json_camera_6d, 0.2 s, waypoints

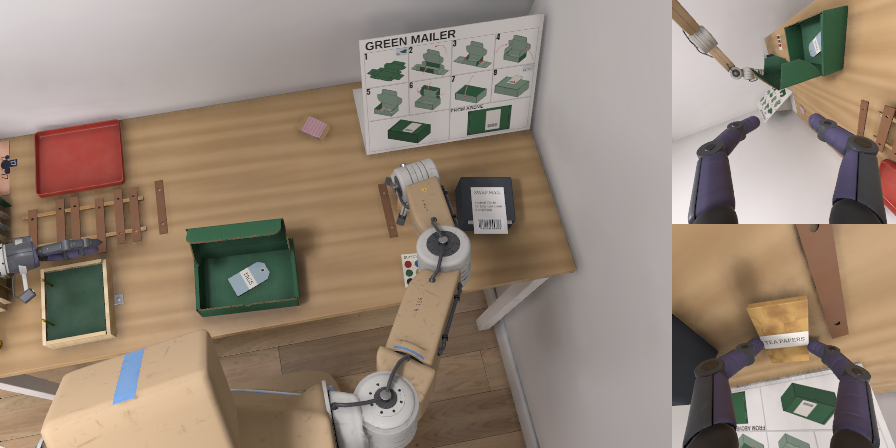R 181 -84 1537, 12 -1 99, -94 -31 11, 51, tips 0 -32 146, 0 35 146. L -478 44 1249, 90 -14 41, -38 20 90, 57, tips 0 37 146, 0 -36 147. Base. Camera 1438, 0 -35 -94
{"right": {"position": [0.181, -0.084, 1.537], "rotation": [-0.307, 0.950, 0.050, -0.943, -0.311, 0.115], "gripper": 0.051, "thumb": [0.000, -0.032, 0.146], "index": [0.000, 0.035, 0.146]}, "left": {"position": [-0.478, 0.044, 1.249], "rotation": [0.209, 0.970, -0.126, -0.381, 0.199, 0.903], "gripper": 0.057, "thumb": [0.000, 0.037, 0.146], "index": [0.000, -0.036, 0.147]}, "base": [0.000, 0.000, 0.000]}

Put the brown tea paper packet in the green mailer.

{"right": {"position": [0.181, -0.080, 1.505], "rotation": [-0.289, 0.957, 0.032, -0.952, -0.291, 0.094], "gripper": 0.036, "thumb": [0.000, -0.023, 0.144], "index": [0.000, 0.022, 0.144]}, "left": {"position": [-0.477, 0.044, 1.248], "rotation": [0.209, 0.970, -0.125, -0.382, 0.198, 0.903], "gripper": 0.058, "thumb": [0.000, 0.037, 0.146], "index": [0.000, -0.037, 0.147]}, "base": [0.000, 0.000, 0.000]}
